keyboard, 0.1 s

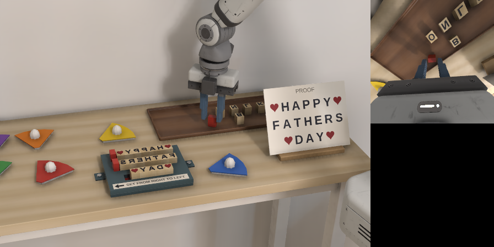R 73 704 1266, 0 100 1, 94 1 -33, 28. Base. Camera 743, 1 50 87, 100 -1 0

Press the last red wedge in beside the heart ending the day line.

> f1 w1
